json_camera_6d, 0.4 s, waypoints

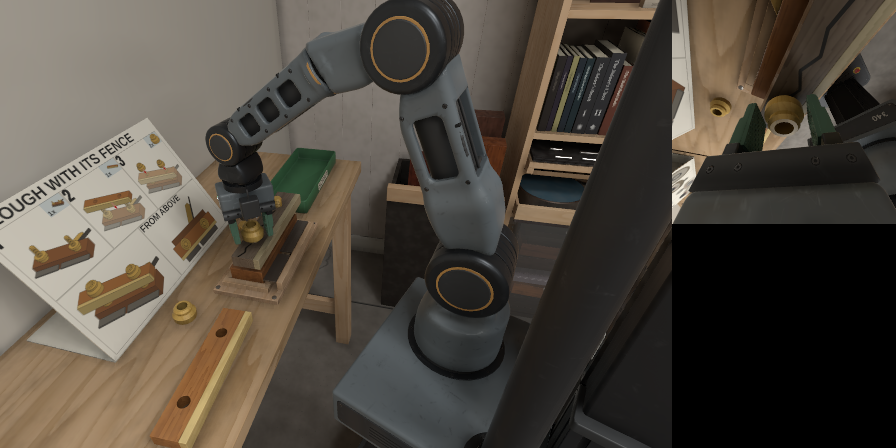R -163 12 770, 3 81 58, 92 -24 29, 53. Base. Camera 580, -2 -81 -59
{"arm": {"position": [-0.163, 0.012, 0.770], "rotation": [-0.379, -0.531, 0.758, 0.925, -0.242, 0.293], "gripper": 0.053}, "base": [0.000, 0.000, 0.000]}

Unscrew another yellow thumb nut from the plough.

{"arm": {"position": [-0.164, 0.011, 0.770], "rotation": [0.553, -0.502, 0.665, 0.833, 0.303, -0.463], "gripper": 0.053}, "base": [0.000, 0.000, 0.000]}
